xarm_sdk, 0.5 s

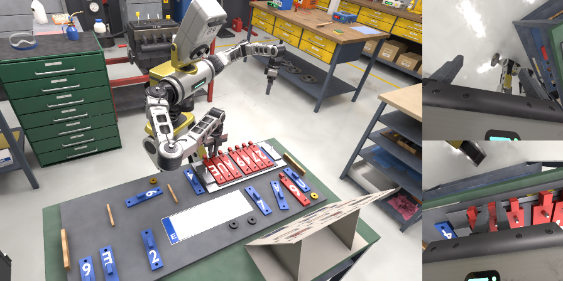R 284 -122 46, 0 -1 -100, 50 87 0, 14. L 319 398 184, 0 0 -100, 24 -97 0, 110. Base. Camera 716 -914 860, -38 68 -63, 84 54 7
right.set_servo_cartesian([284.5, -122.0, 46.2, -179.8, 0.3, 149.9])
right.set_gripper_position(111)
left.set_servo_cartesian([318.9, 398.4, 184.4, 179.9, 0.1, 14.1])
left.set_gripper_position(850)
base.move(0.0, 0.0, 0.0)

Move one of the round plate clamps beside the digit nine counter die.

right.set_servo_cartesian([285.5, -123.1, 55.6, -179.8, 0.3, 149.9])
right.set_gripper_position(167)
left.set_servo_cartesian([319.1, 398.4, 184.4, 179.9, 0.1, 14.1])
